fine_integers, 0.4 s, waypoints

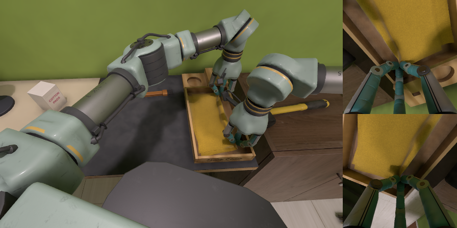R 414 -79 838, 0 1 -100, 37 -93 -1, 3, tips 0 -9 147, 8 6 147, -7 6 147. L 611 -1 838, 0 1 -100, -37 93 1, 2, tips 0 8 147, 7 -6 147, -7 -6 147. Base. Head 19 50. Camera 99 24 1286, 60 20 -77, 32 -95 0
41373,-7946,83755,-30772,-5940,-50,254,0,-895,14706,766,593,14750,-698,595,14718,61119,-72,83773,-5960,30833,112,203,0,841,14699,730,-605,14729,-718,-568,14708,0,0,0,3249,8799

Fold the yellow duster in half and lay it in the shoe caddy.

41433,-7869,83823,-30773,-5940,-47,754,0,-1492,14605,1266,693,14650,-1298,695,14618,61113,25,83756,-5969,30834,100,725,0,1441,14599,1230,-705,14628,-1318,-667,14608,-5,2,-1,3246,8793
